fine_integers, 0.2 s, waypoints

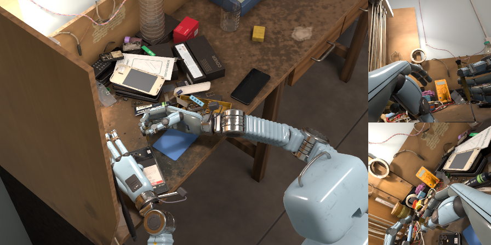R 779 -1 858, 16 99 -1, 96 -15 -25, 5, tips 18 76 127, 24 94 124, 7 100 128, -11 108 123, -28 111 106. L 790 80 822, 59 -55 -59, -73 -6 -68, 108, tips 15 -30 126, 25 -155 128, 6 -155 127, -9 -63 72, -21 -61 62. Camera 79 683 2145, 39 -47 -79, -77 -64 0
77851,-118,85765,-14247,-9345,-11318,464,1802,7606,12733,2403,9414,12443,741,10027,12774,-1136,10836,12256,-2775,11132,10602,79038,7978,82213,-17387,20742,-13543,10800,1470,-3039,12638,2456,-15520,12776,618,-15525,12699,-932,-6282,7165,-2066,-6095,6236

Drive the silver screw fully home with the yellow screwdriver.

77915,-76,85425,-15505,-7803,-12869,0,1910,8303,12512,2265,8611,12145,805,10041,12730,-1134,10846,12260,-2764,11062,10632,79117,7964,82069,-17377,20730,-13542,10800,1413,-2859,12604,2451,-15519,12779,615,-15523,12694,-958,-6299,7118,-1993,-6105,6234
